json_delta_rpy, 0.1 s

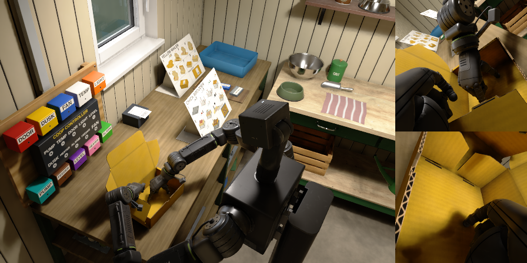R 508 -25 11, 1 1 -100, 46 89 1, 61, tips 13 -12 102, 13 87 104, 5 37 62, -8 33 56, -18 32 50. L 504 97 121, 5 -20 -98, -27 94 -21, 31, tips 13 -9 91, 13 -69 92, 5 -37 62, -8 -34 55, -18 -33 50. Base. Camera -116 712 1210, 39 -66 -64, -83 -55 6

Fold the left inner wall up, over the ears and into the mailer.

{"right": {"grip": 0.57}, "left": {"position": {"x": -0.1, "y": 1.9, "z": 0.4}}}
